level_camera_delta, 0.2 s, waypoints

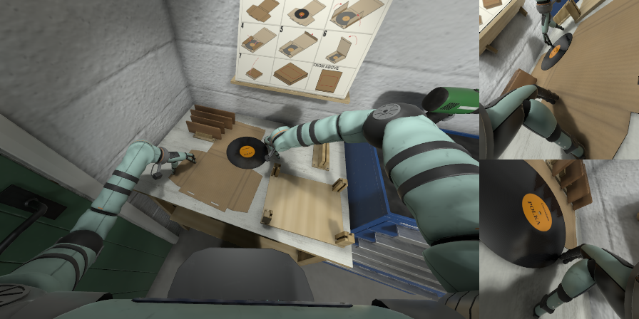R 155 579 492, 33 94 11, -45 5 89, 81, tips 12 -10 103, 18 89 104, 3 90 105. L -244 580 394, -3 100 6, -78 2 -62, 81, tips 13 11 103, 18 -89 104, 4 -90 105. Base. Head 1 49. Camera 593, 0 80 60, 100 0 0

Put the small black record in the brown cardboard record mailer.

R479500491500500500500t500500500i500500500m500500500 L500500500t500500500i500500500m499500500 B500500500
